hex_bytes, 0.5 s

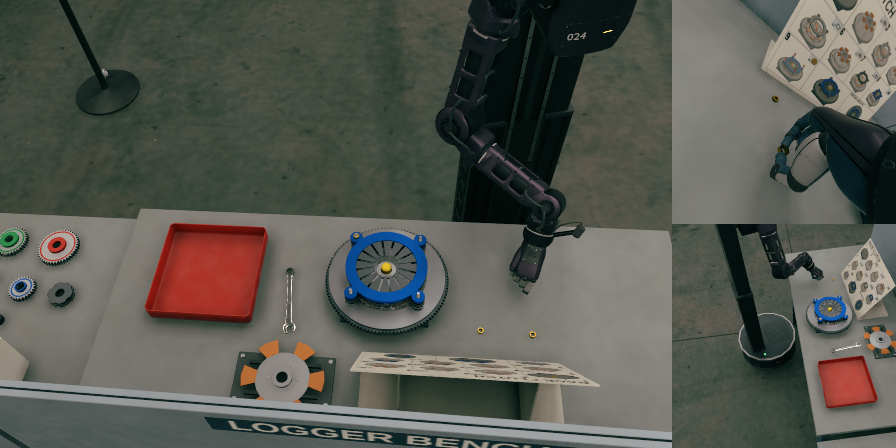R 342 1293 732, 0 100 1, -44 1 -90, 3, tips 15 28 90, 16 48 91, 5 38 52, -9 35 47, -18 35 42. Base. Camera 2170, -6 81 58, 100 7 0

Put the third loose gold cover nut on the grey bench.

8287F1908800800800FFF800800800800800800800800800800800800800800800800800800
